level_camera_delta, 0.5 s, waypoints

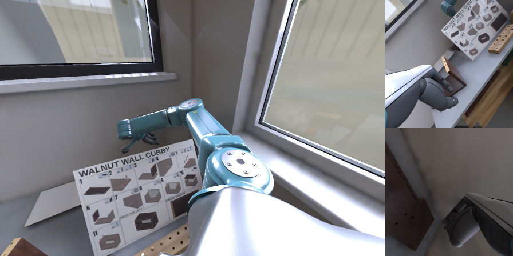R -191 419 585, 65 73 21, -37 6 93, 0, tips 21 44 80, 18 45 123, 6 44 74. L -390 366 -115, 1 100 0, 30 -1 -95, 7, tips 15 -31 124, 16 -63 126, 7 -44 75. Base. Head -75 29. Camera 1361, 0 49 87, 100 0 0

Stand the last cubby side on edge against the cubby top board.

R573533534478552535500t500500500i500502501m500500500 L500500500500500500499t500500500i499499500m500500500 B500500500
